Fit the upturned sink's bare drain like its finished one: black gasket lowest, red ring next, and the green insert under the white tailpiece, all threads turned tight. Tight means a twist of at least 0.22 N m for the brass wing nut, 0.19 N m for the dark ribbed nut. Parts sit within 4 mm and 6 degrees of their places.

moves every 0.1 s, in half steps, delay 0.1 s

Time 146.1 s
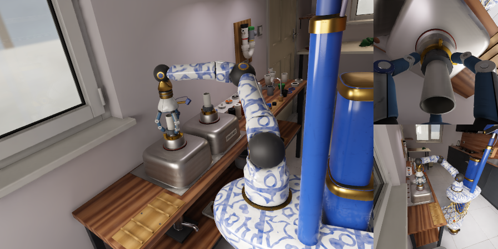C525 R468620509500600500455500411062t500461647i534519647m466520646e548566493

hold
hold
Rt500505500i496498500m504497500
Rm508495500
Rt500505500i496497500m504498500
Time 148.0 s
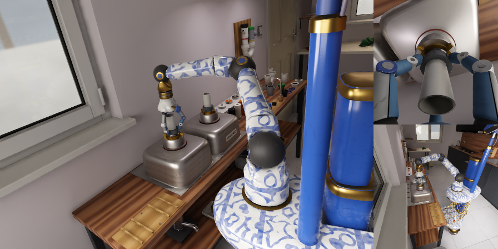C525 R468621509500600500400500504051t500467646i531515647m472517646e547558488

R499498501500606500500
R499498501500606500500
R499498501500606500500
R499500501500606500500
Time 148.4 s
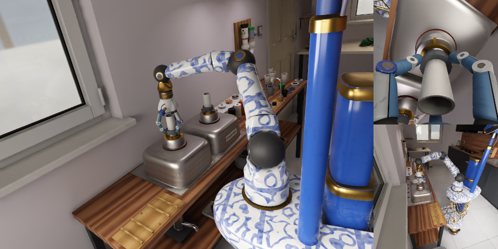C525 R468621509500600500431500572051t500466646i531515647m471516646e545552483

R499500501500606500500
R500498503499606499500
R499498501499606499500
R499498501500606500500
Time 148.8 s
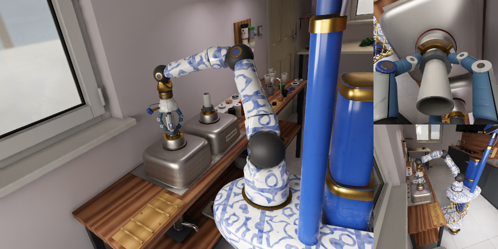C525 R468621509500600500501500600051t500466646i530515647m470515646e542546478

R499498501500606500500
R500500503500606500500
R499500501500606500500
R499498501500606500500t500507498i494499498m509497497
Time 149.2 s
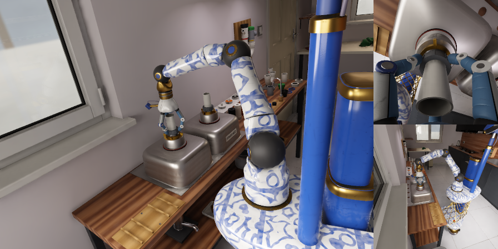C525 R468621509500600500570500571051t500466646i529515646m469515647e539542473

R499498501500606500500
R499498501500606500500
R500498503500606500500
R500498503500582500500
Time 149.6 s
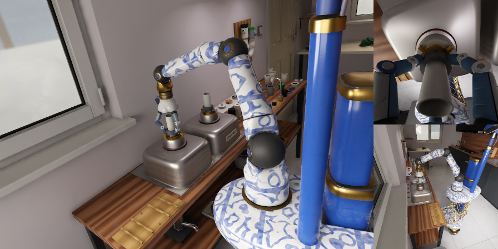C525 R468621509500600500600500502051t500467646i529516646m469517647e536539468

R500498500500542500500
Ri494496498
Rt500504499m511494497
hold
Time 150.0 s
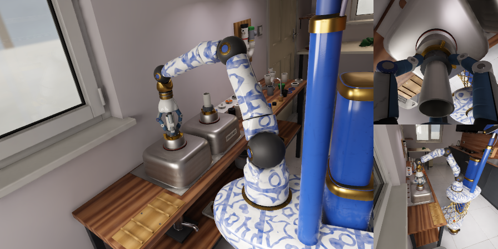C525 R468621509499600500594500465051t500468646i529517646m469518647e534538466

Rt500502500i496498499m505497499
Rt500501500i500501500m499500500
Rt500499500i501501500m499501500
Rt500498500i501501500m499501500
Rt500498500i502501500m499501500
R500500500t500497500i503501500m498501500
Rt500497500i503501500m498501500
Rt500497500i503501500
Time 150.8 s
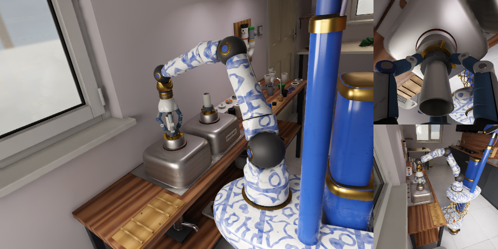C525 R468621509499600500594501466057t500465646i531518647m467519647e534538466

Rt500498500i502501500
Rt500498500
R500500500500478500500
R500500500500436500500
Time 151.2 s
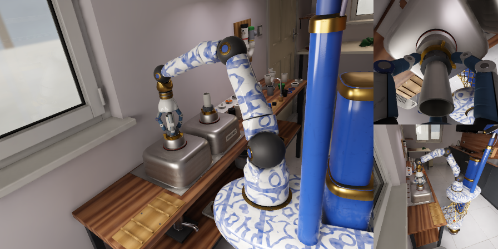C525 R468621509500600500594500467062t500461646i534519647m465520647e534538466

R500500500500406500500m501500500
R500500500500396500500e514512518
R500500500501396501500
R501500501501394501500
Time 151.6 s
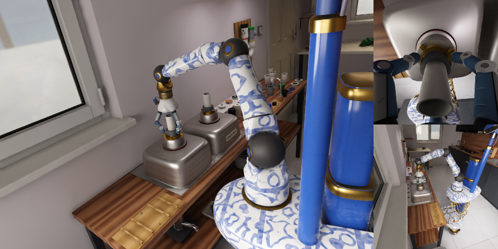C525 R468621509500600500591500541062t500461646i534519647m466520647e537540470

R501500501500394500500
R500500500500396500500
R500500500500396500500
R501500499501394501500
